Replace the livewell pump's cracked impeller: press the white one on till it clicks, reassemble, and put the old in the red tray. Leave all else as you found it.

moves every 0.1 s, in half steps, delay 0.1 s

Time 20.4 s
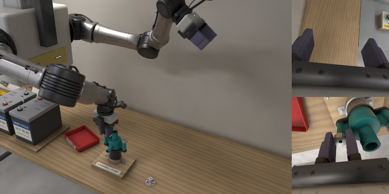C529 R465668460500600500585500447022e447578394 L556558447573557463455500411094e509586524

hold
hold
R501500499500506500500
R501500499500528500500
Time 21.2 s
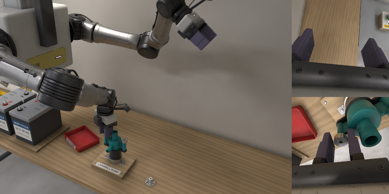C529 R464668460500600500558500419028e446580393 L556558447573557463455500411094e509586524

R500500497500610500500
R500500500500610500500e490524488
R499500501500610500500
R499500501500610500500
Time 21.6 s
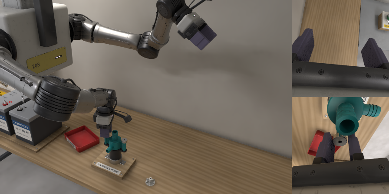C529 R464668460500600500490500401028e443586390 L556558447573557463455500411094e509586524

R500500500500610500500
R501500499500610500500
R500500500500610500500e488528495
R500502500500610500500
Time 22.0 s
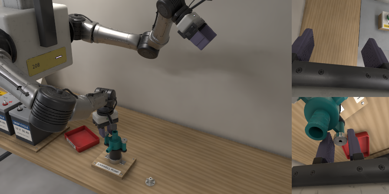C529 R464668460500600500419500441028e440593387 L556558447573557463455500411094e509586524

R500502500500610500500
R500500500500608500500
R500500500500610500500
R500500500500610500500e486530498
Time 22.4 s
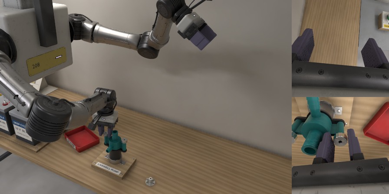C529 R464668460500600500405500530028e437601386 L556558447573557463455500411094e509586524

R500500500500610500500
R500500500500608500500
R500502500500610500500
R500500500500610500500e485534502
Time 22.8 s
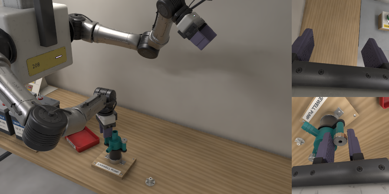C529 R464668460500600500449500586028e433608386 L556558447573557463455500411094e509586524

R500500500500610500500
R500500500500610500500
R500500500500610500500e480536506
R500500500500610500500
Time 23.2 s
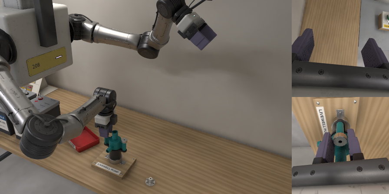C529 R464668460500600500540500592028e429617386 L556558447573557463455500411094e509586524

R500500500500606500500
R500502500500590500500
R500500500500568500500e489522506
R500500500500538500500
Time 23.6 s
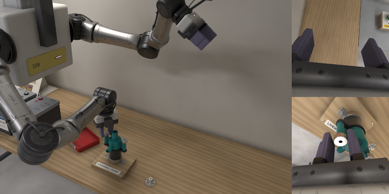C529 R464668460500600500590500544028e425625389 L556558447573557463455500411094e509586524

hold
hold
hold
R500500500500500500472
hold
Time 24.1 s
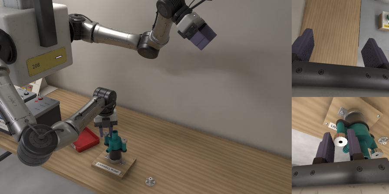C529 R464668460500600500598500521028e424626389 L556558447573557463455500411094e509586524

hold
hold
hold
R500500500
R500500500500484500500
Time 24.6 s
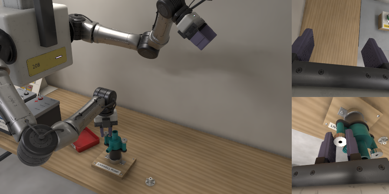C529 R464668460500600500598500521022e424626389 L556558447573557463455500411094e509586524

R500500500500460500500
R500500500500432500500
R500500500500408500500e519462488
R500500500500396500500
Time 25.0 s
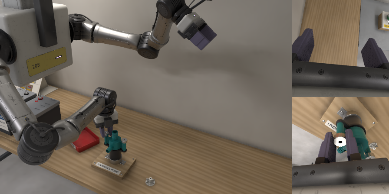C529 R464668460500600500587500549022e426623388 L556558447573557463455500411094e509586524

R500500500500392500500
R500500500500390500500e521458492
R500500500500390500500
R500500500500390500500
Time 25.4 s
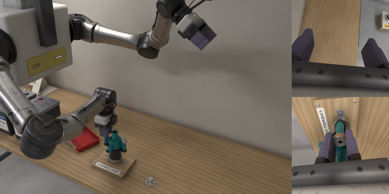C529 R464668460500600500525500597022e431614386 L556558447573557463455500411094e509586524

R500500500501388499500
R500500500500390500500e520460499
R500500500500390500500
R500500500500390500500
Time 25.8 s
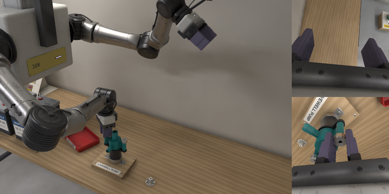C529 R464668460500600500453500588022e435606386 L556558447573557463455500411094e509586524

R500500500500390500500
R500500500500390500500e517464508
R500500500500390500500
R500500500500390500500
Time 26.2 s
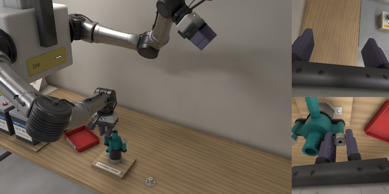C529 R464668460500600500403500525022e438598386 L556558447573557463455500411094e509586524

R500500500500390500500
R500500500500390500500e514466508
R500500500500390500500
R500500500500390500500
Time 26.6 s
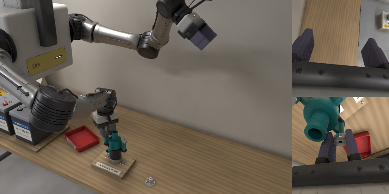C529 R464668460500600500423500436022e441591388 L556558447573557463455500411094e509586524

R500500500500392500500
R500500500500390500500e513466512
R500500500500390500500
R500500500500390500500
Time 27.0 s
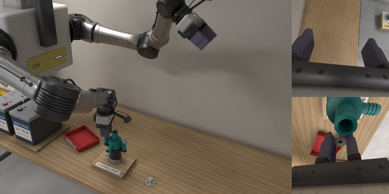C529 R465668460500600500496500400022e444585390 L556558447573557463455500411094e509586524

R500500500500390500500
R500500500500400500500
R500500500500420500500e507478510
R500500500500448500500
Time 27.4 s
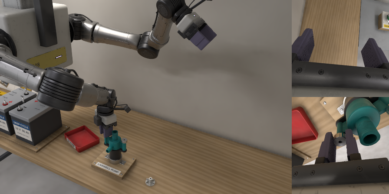C529 R464668460500600500569500428022e446579393 L556558447573557463455500411094e509586524

R500500500500476500500
hold
hold
R500500500500500500510
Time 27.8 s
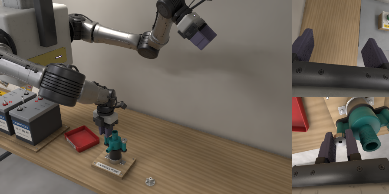C529 R464668460500600500584500446022e447577394 L556558447573557463455500411094e509586524

R500500500500500500506
hold
hold
R500500500500506500500
R500500500500532500500
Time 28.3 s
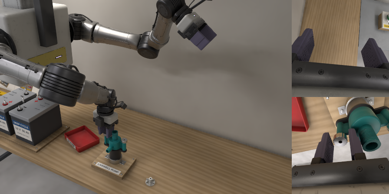C529 R464668460500600500584500446029e447577394 L556558447573557463455500411094e509586524

R500500500500564500500
R500502500500588500500
R500500500500602500500
R500500500500608500500e491522489
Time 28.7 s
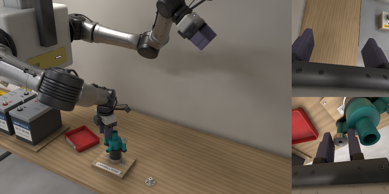C529 R465668460500600500554500416028e446581392 L556558447573557463455500411094e509586524

R500500500500610500500
R500500500500610500500
R500502500500610500500
R500500500500610500500
